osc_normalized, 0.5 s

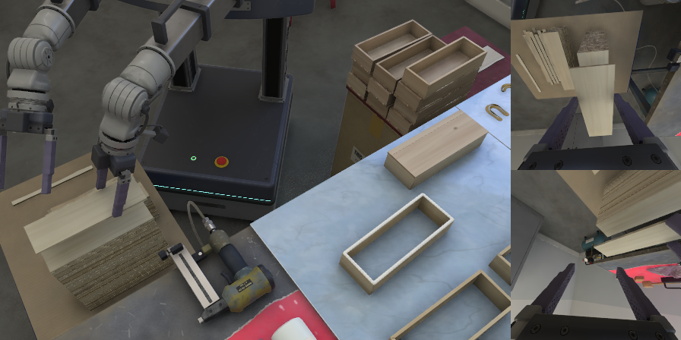R 757 -183 367, 76 3 -65, -3 100 0, 80. L 716 -47 300, 24 -26 -93, 73 68 0, 69. Camera 1214 327 1113, -60 -10 -80, -16 99 0

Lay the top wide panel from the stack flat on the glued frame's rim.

[0.000, 0.003, 0.147, -0.002, 0.034, 0.000, -1.00, 0.001, -0.002, 0.162, 0.021, 0.018, 0.001, -0.47]
